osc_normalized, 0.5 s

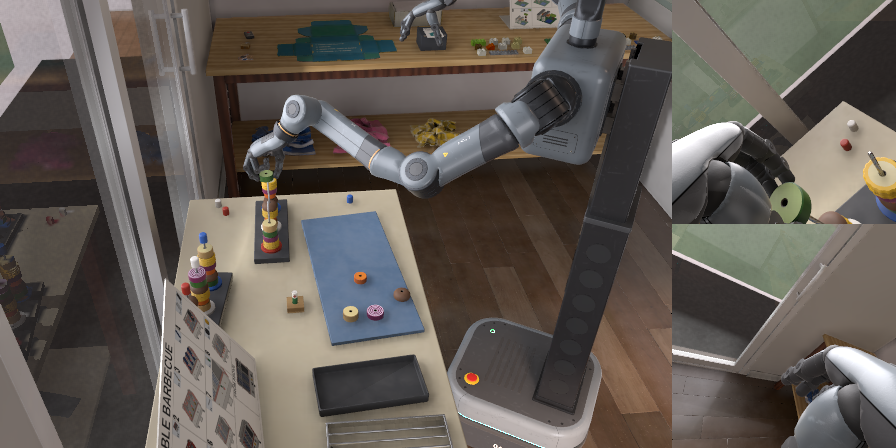R 542 -271 393, 0 0 -100, 100 0 0, 96, tips 17 -13 122, 29 106 123, 6 107 125, -18 107 121. L 731 339 199, -1 0 -100, -89 -45 1, 33, tips 17 -23 123, 26 -73 125, 6 -71 124, -13 -41 59. Base. Camera -119 1554 1121, 38 -71 -60, -89 -46 -1

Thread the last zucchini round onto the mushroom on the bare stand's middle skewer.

[0.000, 0.000, 0.000, 0.000, 0.000, 0.000, -1.00, 0.000, 0.000, 0.000, 0.000, 0.000, 0.000, 0.000, 0.000, 0.000, 0.000, 0.000, 0.000, -0.004, -0.007, -0.038, 0.006, -0.002, -0.013, 0.63, 0.000, 0.000, 0.000, 0.000, 0.000, 0.000, 0.000, 0.000, 0.000, 0.000, 0.000, 0.000, 0.000, 0.000, 0.000]
